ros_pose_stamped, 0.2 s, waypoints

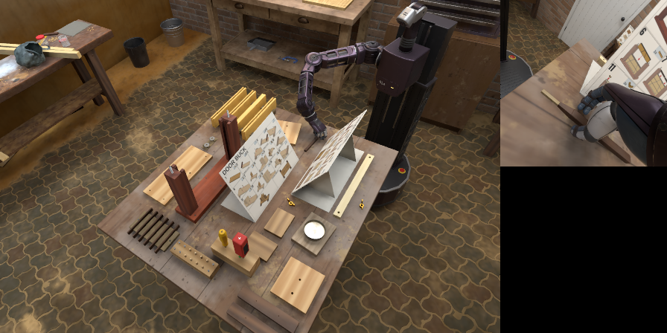R 504 -111 6, 0 0 -100, -16 99 0, 28, tips 12 19 104, 20 59 105, 5 60 105, -9 33 56, -18 33 50. Base. Camera 1507 624 1232, -37 -52 -77, -75 65 -8
pose: {position: {x: 0.5043, y: -0.1114, z: 0.0064}, orientation: {x: 0.081, y: -0.997, z: 0.001, w: 0.002}}
gripper: {position: 0.0278}
thumb: {thumb_x: 0.0124, thumb_y: 0.0192, thumb_z: 0.1043}
index: {index_x: 0.0200, index_y: 0.0594, index_z: 0.1051}
middle: {middle_x: 0.0052, middle_y: 0.0599, middle_z: 0.1054}
ring: {ring_x: -0.0085, ring_y: 0.0334, ring_z: 0.0557}
little: {little_x: -0.0182, little_y: 0.0326, little_z: 0.0502}
base: {forward: 0.0000, left: 0.0000, turn_left: 0.000}

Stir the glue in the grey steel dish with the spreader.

pose: {position: {x: 0.5044, y: -0.1111, z: 0.0074}, orientation: {x: 0.081, y: -0.997, z: 0.000, w: -0.002}}
gripper: {position: 0.0000}
thumb: {thumb_x: 0.0176, thumb_y: 0.0617, thumb_z: 0.0841}
index: {index_x: 0.0170, index_y: 0.0345, index_z: 0.0972}
middle: {middle_x: 0.0042, middle_y: 0.0353, middle_z: 0.0952}
ring: {ring_x: -0.0085, ring_y: 0.0334, ring_z: 0.0525}
little: {little_x: -0.0178, little_y: 0.0325, little_z: 0.0485}
base: {forward: 0.0002, left: -0.0005, turn_left: 0.001}
